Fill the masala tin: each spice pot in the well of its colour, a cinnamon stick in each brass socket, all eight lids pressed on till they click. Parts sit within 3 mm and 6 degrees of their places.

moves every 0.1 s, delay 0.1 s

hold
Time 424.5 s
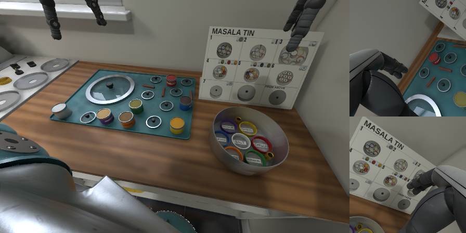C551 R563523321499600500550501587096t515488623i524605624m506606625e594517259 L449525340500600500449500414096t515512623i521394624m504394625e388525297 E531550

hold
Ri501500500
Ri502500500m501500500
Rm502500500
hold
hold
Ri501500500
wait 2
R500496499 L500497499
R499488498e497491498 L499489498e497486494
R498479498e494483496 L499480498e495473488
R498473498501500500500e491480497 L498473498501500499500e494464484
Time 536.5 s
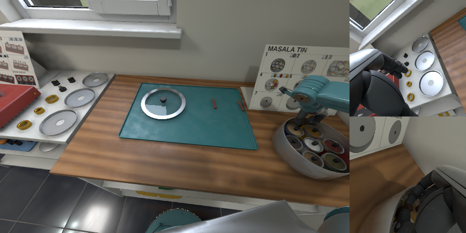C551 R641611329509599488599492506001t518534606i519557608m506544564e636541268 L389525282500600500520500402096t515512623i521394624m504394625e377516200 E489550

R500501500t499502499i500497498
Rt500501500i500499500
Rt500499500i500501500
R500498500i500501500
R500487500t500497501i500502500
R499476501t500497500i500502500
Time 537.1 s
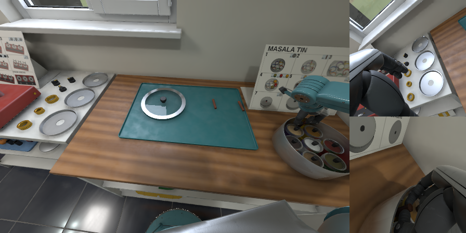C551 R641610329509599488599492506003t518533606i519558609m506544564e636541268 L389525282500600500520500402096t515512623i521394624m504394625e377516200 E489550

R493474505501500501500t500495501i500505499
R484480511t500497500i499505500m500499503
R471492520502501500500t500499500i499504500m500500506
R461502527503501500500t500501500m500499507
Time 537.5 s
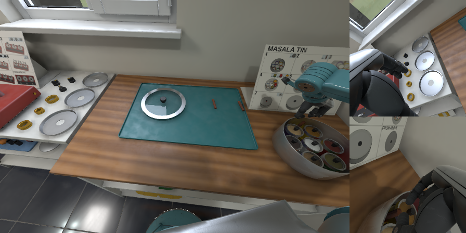C550 R636601332508599489600492506010t518529607i518563608m506544566e635540269 L389525282500600500520500402096t515512623i521394624m504394625e377516200 E489550

R455510531503501501500m500500506
R454513532502501501500t500501500m500500504
R453515531502501501500e470502542
R453515530503500501500m500500502e468502539
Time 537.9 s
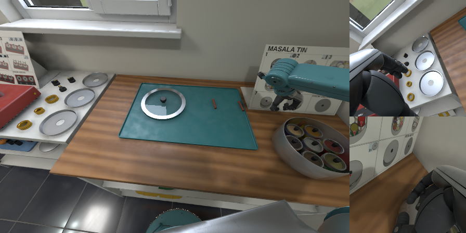C551 R618605345507599492600493504009t518530607i518564608m506544573e627541285 L389525282500600500520500402096t515512623i521394624m504394625e377516200 E489550

R452512529503500501500
R451511527503501501500
R449509525
R447508522502500501500
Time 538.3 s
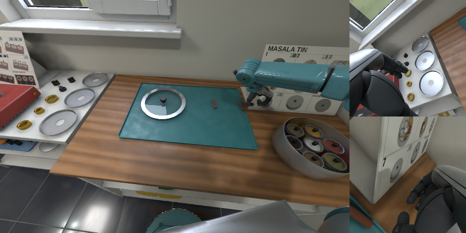C551 R598610356506600496600494502009t518530607i518564608m506543574e612542300 L389525282500600500520500402096t515512623i521394624m504394625e377516200 E489550

R446505519502500501500
R446503517503500501500e456504522
R446502516
R448502514502500500500
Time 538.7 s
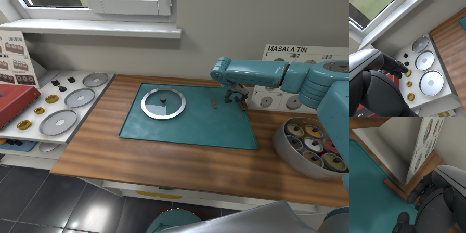C551 R575612364505600499600495502009t518530607i518564608m506543574e595546311 L389525282500600500520500402096t515512623i521394624m504394625e377516200 E489550

R458506510
R471508507
R486506504501500501500
hold
